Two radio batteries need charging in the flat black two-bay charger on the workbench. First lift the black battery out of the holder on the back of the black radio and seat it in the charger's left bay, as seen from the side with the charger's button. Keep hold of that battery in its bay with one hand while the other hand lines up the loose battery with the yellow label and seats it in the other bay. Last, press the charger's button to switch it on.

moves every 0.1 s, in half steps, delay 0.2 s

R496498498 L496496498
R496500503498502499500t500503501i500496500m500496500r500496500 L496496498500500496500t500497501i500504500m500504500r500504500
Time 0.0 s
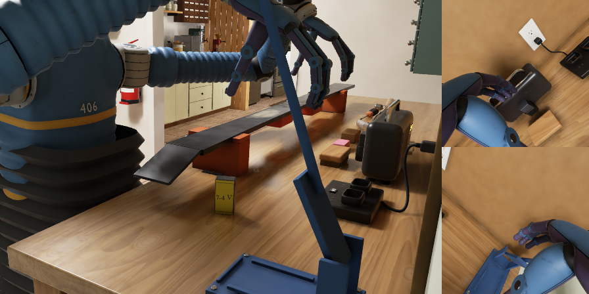C516 R519524407500600500587500451116t515473639i523611642m506611642r489611637e406525355 L566528535500600500413500549116t515527639i523389642m506389642r490388637e536534655

R494504508499508497500t500506502i500493500m500493500r500493500 L498496499502502487500t500494502i500507500m500507500r500507500
R490508517497512496500t500509502i500490500m500490500r500490500 L497496501504504478500t500491502i500510500m500510500r500510500
R486514524495518496500t500510501i500490500m500490500r500490500 L497498501504506469500t500490501i500510500m500510500r500510500
R486516529494522495500t500509503i500490500m500489500r500489500e512492503 L499500502504508464500t500491503i500511500m500511500r500511500
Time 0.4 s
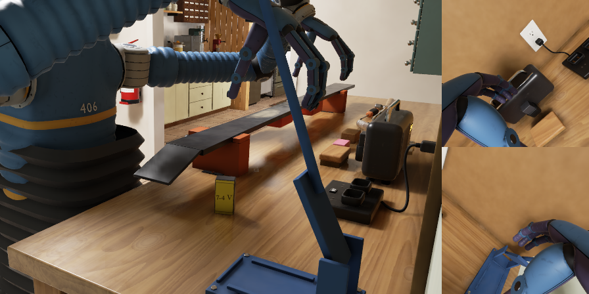C516 R518525408501600499585499448112t515478640i523605642m506605642r489606637e407525355 L566528535506600501414505550113t515522640i523395642m506395642r490394637e536534656

R484520532491524496500t500509501i500490500m500489500r500489500e511472505 L501500503505508462500t500491501i500510500m500511500r500511500e487506518
R484522532491526496500t500511500i500489500m500489500r500489500e510458507 L502500501506508461500t500489500i500511500m500511500r500511500
R485518535492528494500t500512500i500489500m500490500r500490500e514454509 L500496500504508460500t500488500i500510500m500510500r500510500
R484524534492526494500t500504500i500489500m500490500r500490500e518460513 L499504502505508462500t499496499i500505500m500505500r500505500
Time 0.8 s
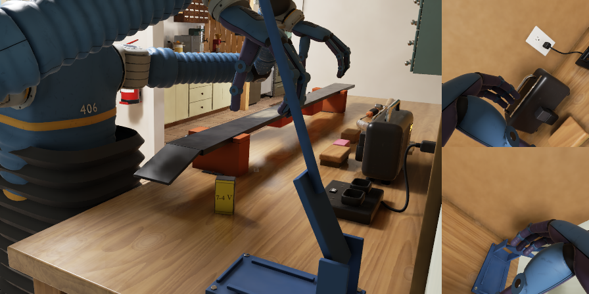C516 R516529414503600494576493435086t515490643i523592642m506591642r490592637e408523356 L568528536531595503420525555086t515509643i523409642m506409642r490408637e534535659

R486522533492526494500t500503500i500490500m500489500r500490500e524454516 L501502503505508462500i500505500m500505500r500505500
R486520533492526494500t500504498i500490500m500489500r500489500e526448519 L502502501506508461500t500496498i500504500m500504500r500504500
R484524534494526495500t500507499i500495500m500495500r500495500e530456521 L502504501506508461500t500501500i500501500m500501500
R484524534493526497500t500506501i500496500m500496500r500496500e534456523 L502506501505508462500t500489502i500508499m500505499
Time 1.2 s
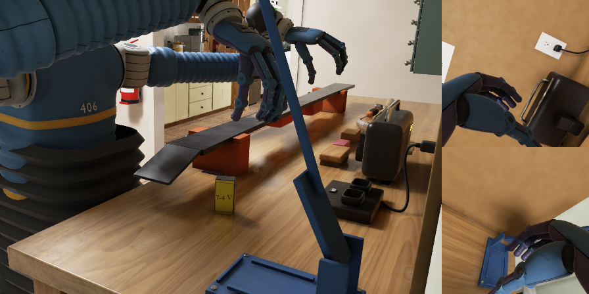C516 R514534421506599487561486422066t515496643i523578642m506577642r490578637e411512358 L571528536557582504433543561071t515504642i523417642m506417642r490417637e530536665

R485520535493526497500t500507501e539448530 L502502501503508461500t500498500i500501500m500501500
R485520535492526494500t500505500e536432535 L501502503503508461500t500496500
R485524535492528494500t500504500e537416544 L503506504506508461500
R485520535492528494500t500505500e535402552 L505506503507510461500
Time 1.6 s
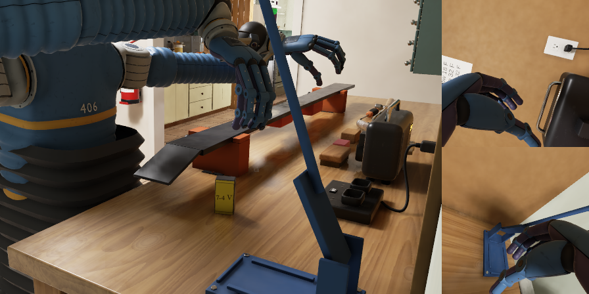C516 R511540428507598480544479413052t515505644i523572642m506572642r490573637e418501363 L573529537578563502451558565061t515497643i523422642m506421642r490419637e525538670

R486522533493526497500t500504501i500498500m500499500e538404560 L505508503506512463500
R486522533493526497500t500510502i499494499m500497499e541414564 L507510503507516466500t500501500
R486522533492526494500t499500500i500501500m500501500e545424568 L509510504511520468500
R486524533492526494500i500502500e549436570 L511512505515522469500
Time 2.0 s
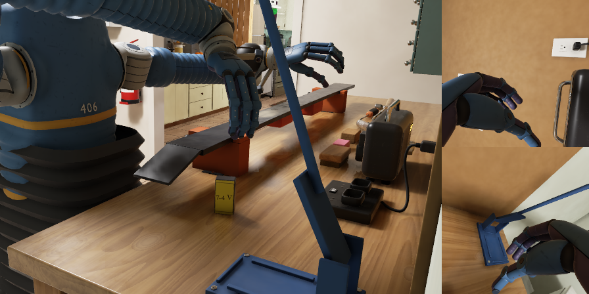C516 R509545435506596473525472407045t515511644i523571642m506571642r490573637e424482373 L575530537592540498473565571061t515496643i523420642m506420642r490419637e519540677

R486524533494526495500t500496499e550442572 L513510506517524475500
R486530533494526495500e552454572 L514512507518528480500
R487538532493526497500e559470572 L514514509522530486500
R487542527493526497500e558478570 L514514509525530490500
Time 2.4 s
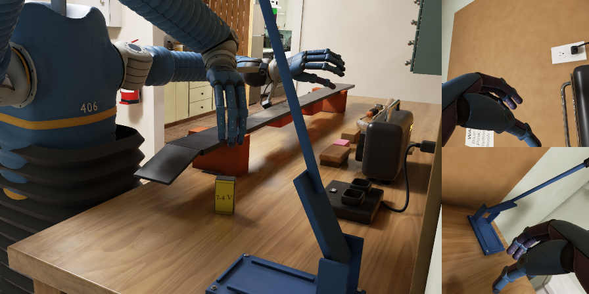C516 R506551442505594467505466406046t515511644i523571642m506572642r490573637e433467387 L578532538597521486499560580062t515497643i523420642m506420642r490419637e510538685

R489544523494522495500e553480570 L514512507525532494500
R491536520495518496500e543482563 L515510505525532499500
R493528514496514498500e536488550 L514510507526530501500
R495516506498508499500e524496534 L511506505521524501500
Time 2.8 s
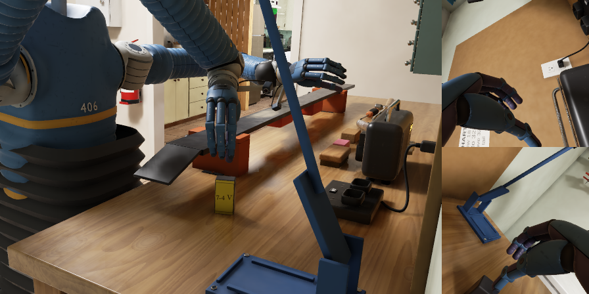C516 R504561447502592461488461409046t515511644i523571642m506572642r490573637e444461402 L582535539593519468521544587063t515497643i523420642m506420642r490419637e502533692

L505500503513516502500
R496500500 L503500499510512503500
L503498499508510502500
L504496502507508499500
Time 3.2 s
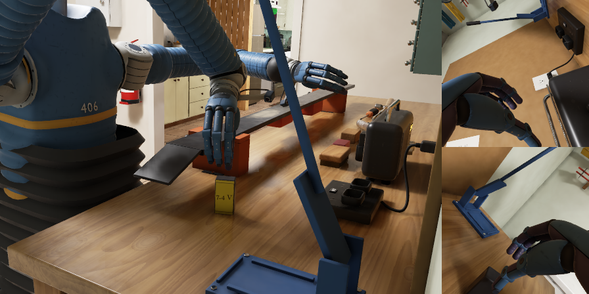C516 R504564449500591460483460410046t515511644i523571642m506572642r490573637e448459408 L584538539587524457534532588063t515497643i523420642m506420642r490419637e498531694

L502498501506506501500
L500498500504504500500
hold
hold
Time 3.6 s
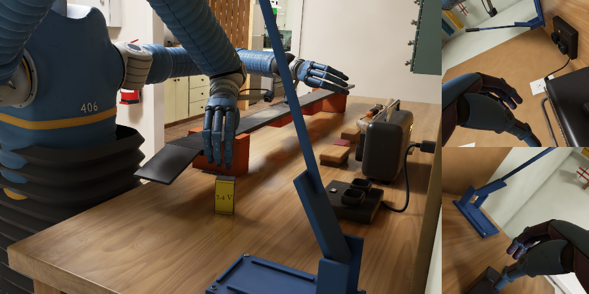C516 R504564449500592460483460410046t515511644i523571642m506572642r490573637e448459408 L585539539584527454539528588063t515497643i523420642m506420642r490419637e498530695

hold
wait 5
L496496498500502500500
hold
L496496500500500500500
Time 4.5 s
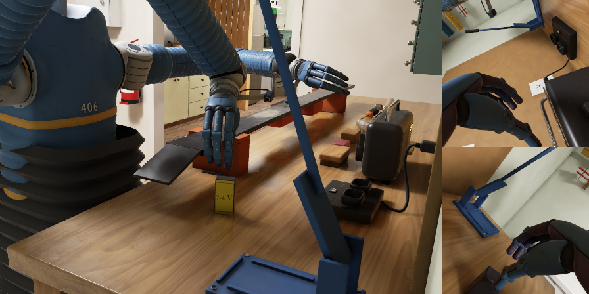C516 R504564449500592460483460410046t515511644i523571642m506572642r490573637e448459408 L585539539584527454539527588063t515497643i523420642m506420642r490419637e498530694

hold
L496496498
hold
hold
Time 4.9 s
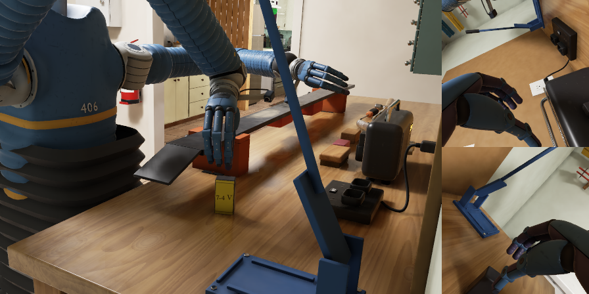C516 R504564449500592460483460410046t515511644i523571642m506572642r490573637e448459408 L585539540584527453540528587063t515497643i523420642m506420642r490419637e498530695

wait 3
Le501502498
Le501502498
Le501502498
Le501502498
Le502500501
Le501500498
Le501502498
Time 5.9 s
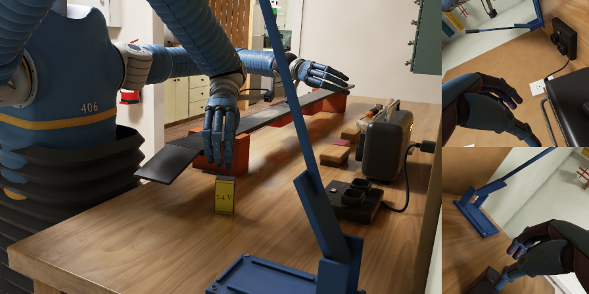C516 R504564449500592460483460410046t515511644i523571642m506572642r490573637e448459408 L585539539584527453540527587063t515497643i523420642m506420642r490419637e498530694

Le501502498
Le504538497
Le504546497
Le504558497
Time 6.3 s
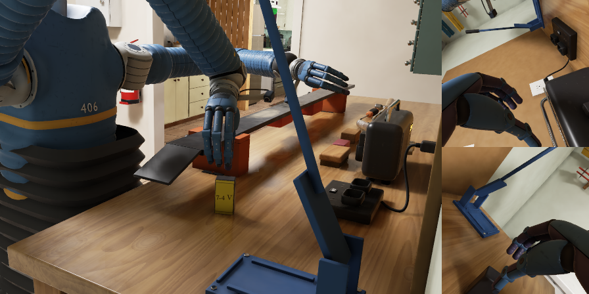C516 R504564449500592460483460410046t515511644i523571642m506572642r490573637e448459408 L585539539584527453540527587063t515497643i523420642m506420642r490419637e498530694

Le503570495
Le503584493
Le504600491
Le501502498
Le501502498
Le501502498
Le501502498
Le501502498
Le501502498
L498498499504504500500e503500499
L504504502513512502500e504502495
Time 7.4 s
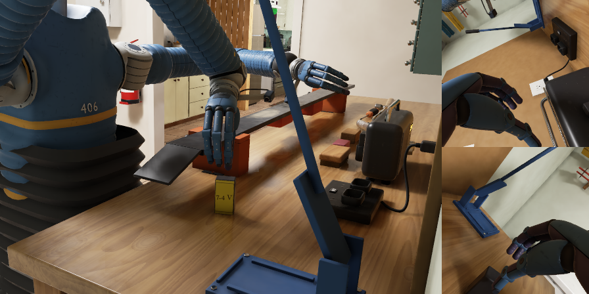C516 R504564449500592460483460410046t515511644i523571642m506572642r490573637e448459408 L585539539584527453540527587063t515497643i523420642m506420642r490419637e498530694

L510512503520520501500e510508494
Re506508501 L516538499524528500500e520538485
R498496499 L522564491526536501500e533620467
L527598486528538502500e534758434
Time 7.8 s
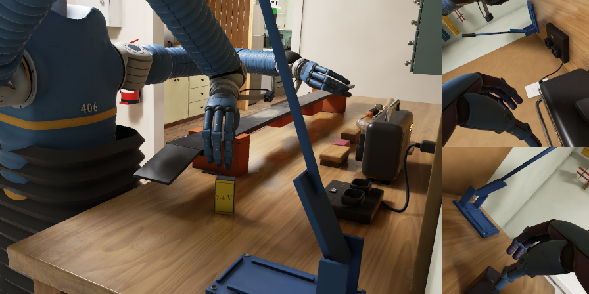C516 R504564449500592460483460410046t515511644i523571642m506572642r490573637e447459408 L587541540582531452543522587063t515497643i523420642m506420642r490419637e499531694

L531632486526538501500e527850398
L536652499522534504500e511848403
L541658522518528504500e486822418
L538642545e465774439
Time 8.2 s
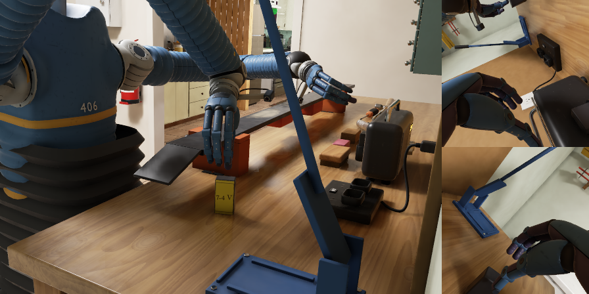C516 R504564449500592460483460410046t515511644i523571642m506572642r490573637e448459408 L587546532577535447553513584063t515497643i523420642m506420642r490419637e506539689

Le455714459
hold
L511546536
L498498499500500500500
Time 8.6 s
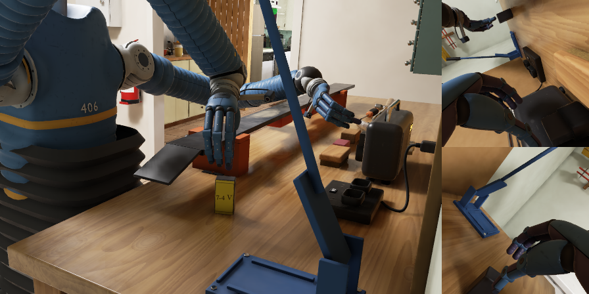C516 R504564449500592460483460410046t515511644i523571642m506572642r490573637e448459408 L591562533571539441561509579063t515497643i523420642m506420642r490419637e507569680

L503492504
hold
R497498501 L498496499
hold
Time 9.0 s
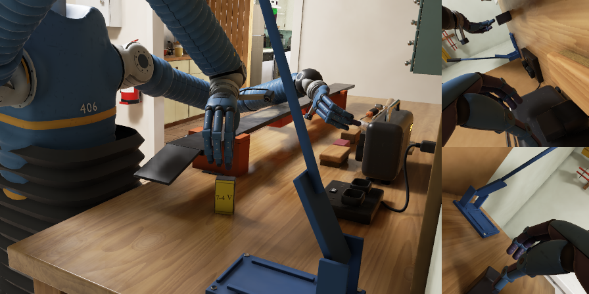C516 R504564449500592460483460410046t515511644i523571642m506572642r490573637e448459408 L592561534571538441561509579063t515497643i523420642m506420642r490419637e505574680

hold
Le503486504
Le505460513
R496496498 Le505444518
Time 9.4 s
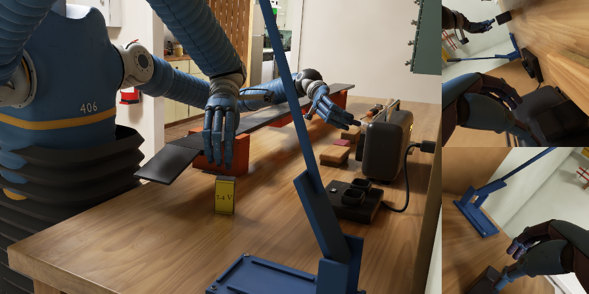C516 R504564449500592460483460410046t515511644i523571642m506572642r490573637e448459408 L592561534571539441561509579063t515497643i523420642m506420642r490419637e505574680

L495492497e507444514
Le506450512
R496498498 Le505458509
Le503462508
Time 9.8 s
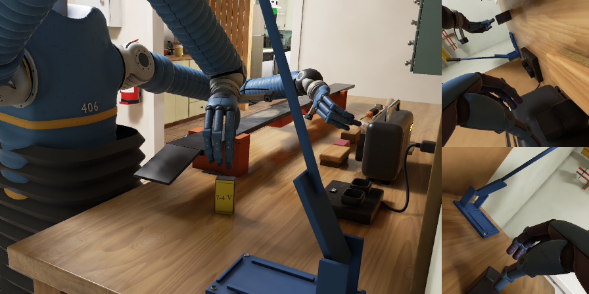C516 R504564449500592460483460410046t515511644i523571642m506572642r490573637e448459408 L592561534571539441561509579063t515497643i523420642m506420642r490419637e506563684

Le505464504
Le502472505
Le504476502
Le504478502
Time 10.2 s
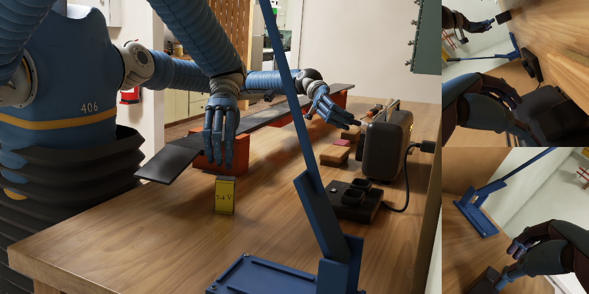C516 R504564449500592460483460410046t515511644i523571642m506572642r490573637e448459408 L592561534571539441561509579063t515497643i523420642m506420642r490419637e507553686

Le504480500
Le505478498
hold
Le502486501
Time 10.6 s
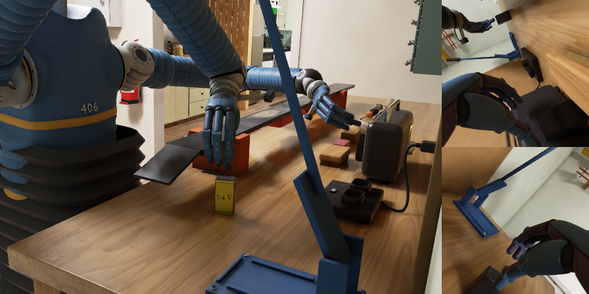C516 R504564449500592460483460410046t515511644i523571642m506572642r490573637e448459408 L592561534571539441561509579063t515497643i523420642m506420642r490419637e507547687

Le502486501
Le502486501
Le503490499
Le503490499
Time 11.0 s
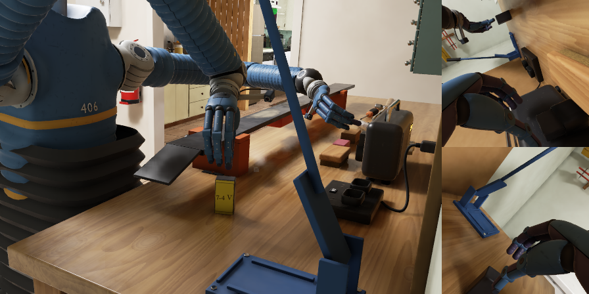C516 R504564449500592460483460410046t515511644i523571642m506572642r490573637e448459408 L592561535571538441561509579063t515497643i523420642m506420642r490419637e507542687

Le503490499
Le506488496
hold
Le503490499
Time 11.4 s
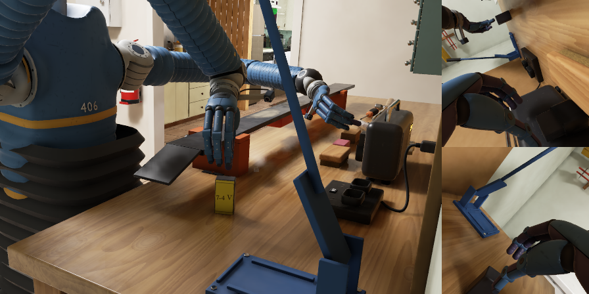C516 R504564449500592460483460410046t515511644i523571642m506572642r490573637e448459408 L592561534571538441561509579063t515497643i523420642m506420642r490419637e507539687

hold
Le502488501
hold
Le505488498
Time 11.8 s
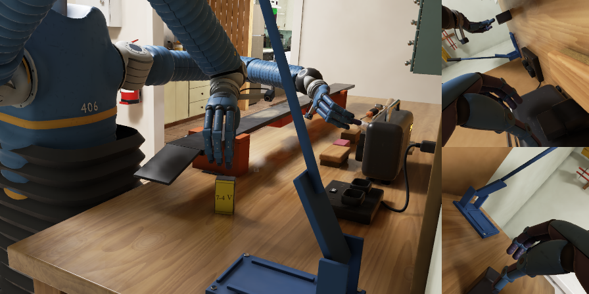C516 R504564449500592460483460410046t515511644i523571642m506572642r490573637e448459408 L592561534571538441561509579063t515497643i523420642m506420642r490419637e507537688

hold
hold
Le505488498
hold
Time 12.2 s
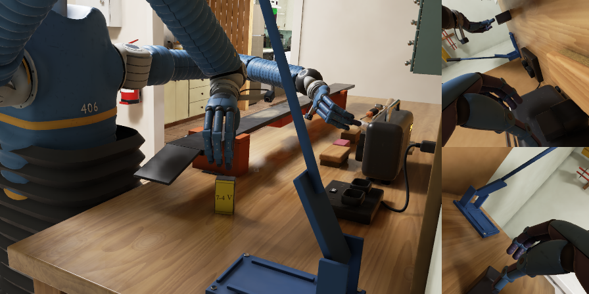C516 R504564449500592460483460410046t515511644i523571642m506572642r490573637e448459408 L592561534571538441561509579063t515497643i523420642m506420642r490419637e508535688

hold
Le505492498
hold
Re507506503 Le504488497
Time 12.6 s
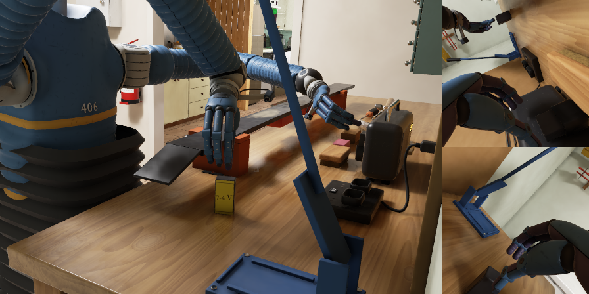C516 R504564449500592460483460410046t515511644i523571642m506572642r490573637e448459408 L592561534571539441561509579063t515497643i523420642m506420642r490419637e508533688

hold
Re507506503 Le504488497
hold
Re507506503 Le504488497
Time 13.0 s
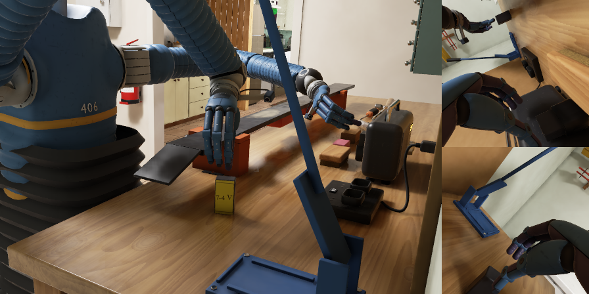C516 R504564449500592460483460410046t515511644i523571642m506572642r490573637e448459408 L592561534571538441561509579063t515497643i523420642m506420642r490419637e508531687

hold
Le505490498
hold
hold
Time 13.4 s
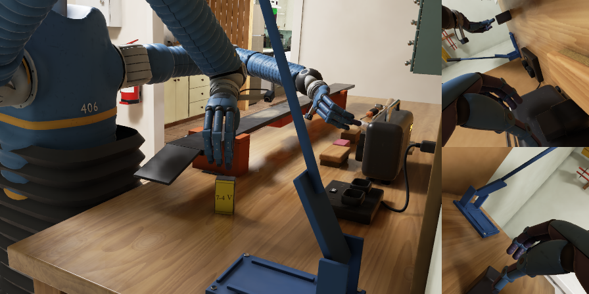C516 R504564449500592460483460410046t515511644i523571642m506572642r490573637e448460408 L592561534571538441561509579063t515497643i523420642m506420642r490419637e508528687

hold
hold
Re506504505 Le504494497
hold
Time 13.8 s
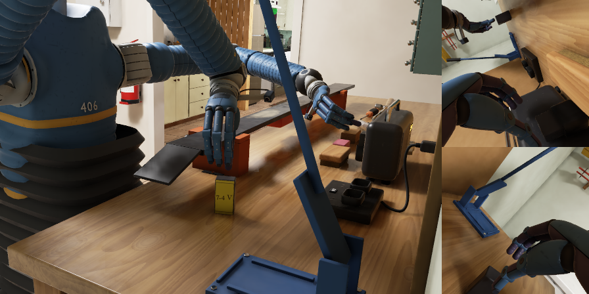C516 R504564449500592460483460410046t515511644i523571642m506572642r490573637e448459408 L592561534571539441561509579063t515497643i523420642m506420642r490419637e508527687

hold
R496512500e511492523 L504512506504502502500
R496530500e517486539 L515528511507504503500
R496538500e524500534 L525534503
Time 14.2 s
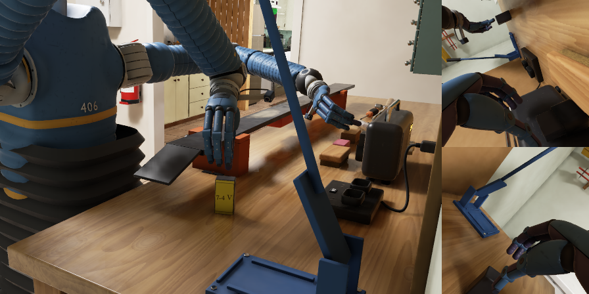C516 R504564449500592460483460410046t515511644i523571642m506572642r490573637e448459408 L592561534571539441561509579063t515497643i523420642m506420642r490419637e508526687

R498538499t500501500i500499500m500498500r500498500e526518515 L530528488t500499500i500502500m500502500r500502500
R497536496t499500500i501500500m500499500r500496500e526526506 L530518479i500501500m500501500r500504500e531506473
R497530496t500505501i500498500m500499500e522524504 L525512481t500495501i500503500m500502500e526514477
R496516498t500501500i500499500m500499500r500499500 L511504490t500499500i500501500r500501500
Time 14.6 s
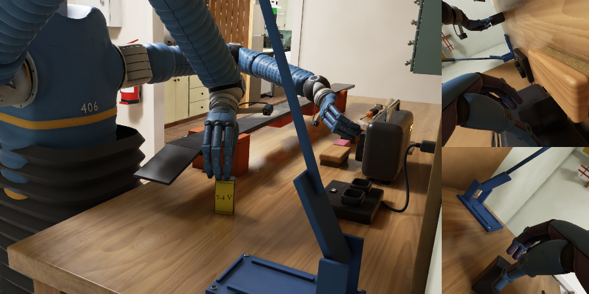C516 R504573449500591460483460410045t515511644i523571642m506571642r490572637e451458413 L598569534569541441562507578061t515497643i523421642m506421642r490420637e511527684

Rr500499500 Lt500498500i500501500r500501500
Rt500506500i500496499m500497499 L497494501t500492501i500505499m500503499
R496496500t500501500i500499500m500499500 Lt500499500i500501500m500501500
Rt500503500i500496500m500496500r500496500 Lt500498500i500504500m500504500r500504500
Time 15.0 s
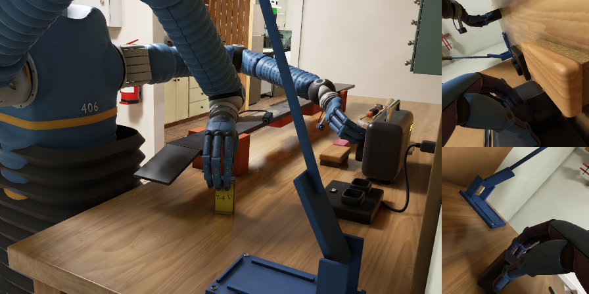C516 R504576449500592460483460410042t515513644i523570642m506570642r490569637e453461413 L601570532569541441562507578057t515494644i523423642m506422642r490423637e514528682

Rt500504500i500497501m500496501r500495500 Lt500497500i500504501m500504501r500505500
Rt500504500i500496500m500495500r500495500 Lm500505500r500505500
Rt500504500i500495500m500495500r500495500 Lt499500500i501500500m500505500r500505500
Rt500499500i500495500m500495500r500495500 Lt500497500i500503499m500501499r500504500
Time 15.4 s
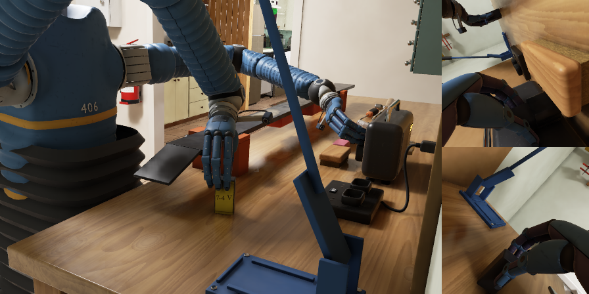C516 R503576449500592460483460410032t515518645i523565642m506566642r490564637e453461413 L601570532569541441562507578048t515489644i523427643m506427642r490427637e515528682

Rt500503500i500499499m500499499r500497500 Lt500489501i499507498m500502499
Rt501511501i499497499m500499499 Lt501482501i499510497m500504498
Rt501519500i499494497m500498498 Lt501483501i499510497m500506498
Rt501518500i499491497m500495498 Lt501484501i499513497m500508498r500501500
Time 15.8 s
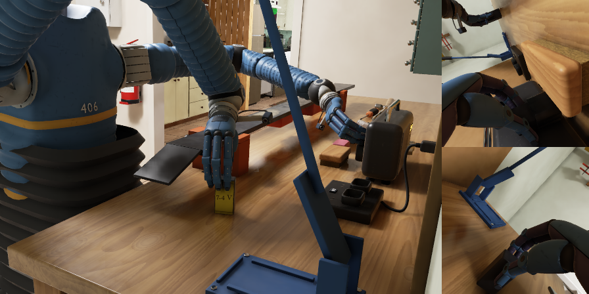C516 R503576449500591460483460410030t515518644i523563642m506563642r490559637e453461413 L601570532569541441562507578044t515486644i523428642m506427642r490432637e515528682

Ri499489497m500493498r500499500 Lr500502500
hold
hold
hold
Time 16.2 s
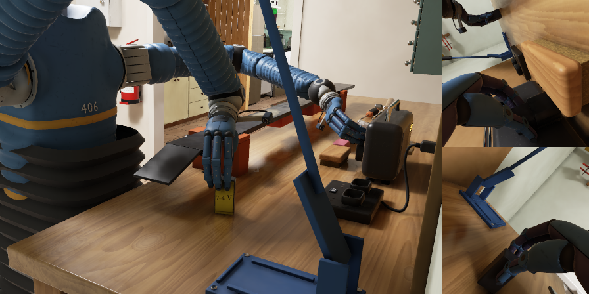C516 R503576449500592460483460410026t515523645i523564642m506564642r490559637e453461413 L601570532569541441562507578042t515484645i523428642m506427642r490433637e514528682

hold
R496494500 L494492499
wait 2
R496496498 L496494498
hold
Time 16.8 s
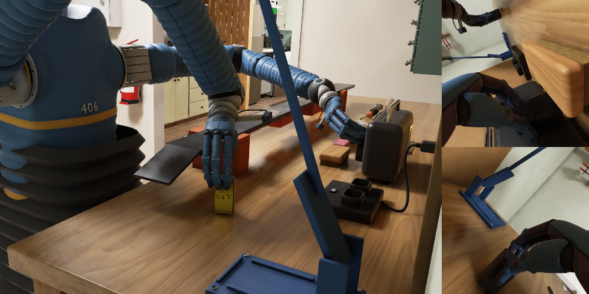C516 R503576449500592460483460410026t515522645i523564642m506564643r490558637e453461413 L601570532569541441562507578042t515484645i523428642m506427642r490434637e514528682

hold
R501476498500498500500 L496480500
R505452498500494500500 L496462500
R512426497500490500500 L496446500
R520412494500484500500e460454501 L495440497
R534418490501476498500e460458501 L487440489
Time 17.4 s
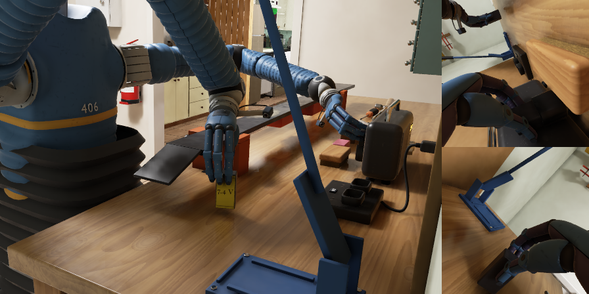C516 R504571448501592460485460409026t515522645i523564642m506564643r490558637e450458413 L601567532569541441562507578042t515484645i523428642m506427642r490434637e514528682

R544438488499468497500 L479444479
R551466487498464499500 L462464460
R553488486500462500500 L449482440e519478478
R553498486500462500500 L445494429e528472469
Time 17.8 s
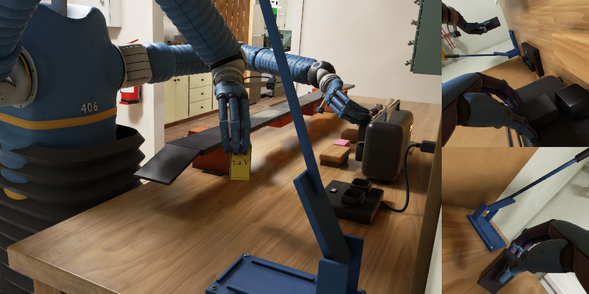C516 R512556447508592460500460408026t515522645i523564642m506564643r490558637e441449411 L599556531569541441562507578042t515484645i523428642m506427642r490434637e514525682

R552498485501462498500e492510480 L448494424498502499500e536470462
R552498485501462498500e493508481 L450498423
R553496487499462497500 L453496422499502497500
R553500487501462498500 L453500422499502497500
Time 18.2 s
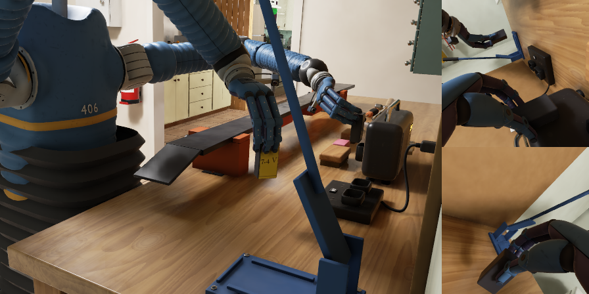C516 R524555444517592464525460412026t515522645i523564642m506564643r490558637e438450407 L589554517569541441562507578042t515484645i523428642m506427643r490434637e519519676

R553500486501462498500 L456500419498502499500
R552500483501462498500e490520471 L463500416498502499500
R552500483501462498500e489520472 L472504414
R553500486501462498500e490524469 L486506413
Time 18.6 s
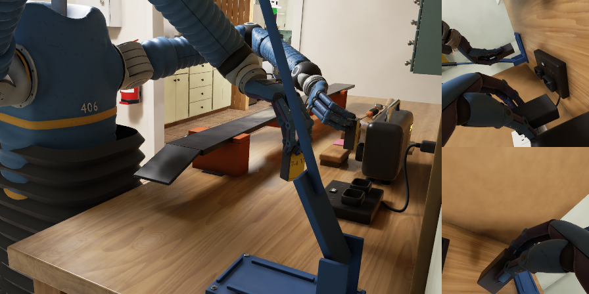C516 R536555442526592470548460422026t515522645i523564642m506564643r490558637e435452401 L580555500569540439563508577042t515484645i523428642m506427643r490434637e527505664

R553500486501462498500e492548452 L497508414e544468403
R551498487501464498500t502516500e492564438 L502508421e540488413
R547500485501466498500 L504510431e533492421
R536498489502474496500 L504502446e525496439
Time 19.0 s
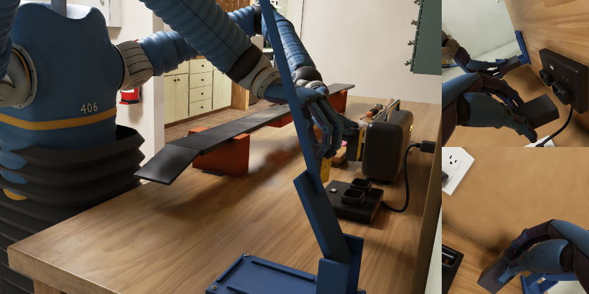C516 R548555439533592478567460437026t515522645i523564642m506564643r490558637e432457394 L577556482569539439564508577042t515484645i523428642m506427643r490434637e535489643

R525496494502482496500 L502498463e519504456
R512496499501490498500 L497496483e512508475
Le507510490
L496496500
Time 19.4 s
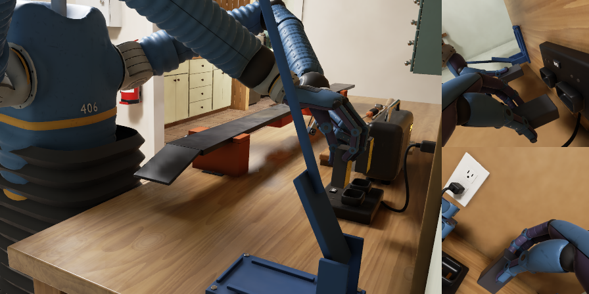C516 R557556437538591485577460451026t515523645i523564642m506564643r490558637e430464387 L579559470568540439564508577042t515484645i523428642m506427643r490434637e540486630

R496498498
hold
L496496498
L496500498
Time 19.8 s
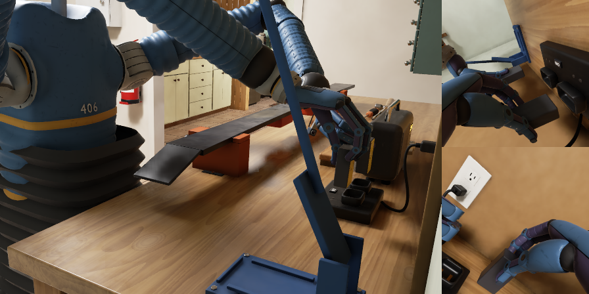C516 R558556437538591485578460452026t515523645i523564642m506564643r490558637e429465387 L579559470568539439564508577042t515484645i523428642m506427643r490434637e540486629

R496496500 L496512498499502497500
L495526497
L496534498
R499496502 L496530498498500499500
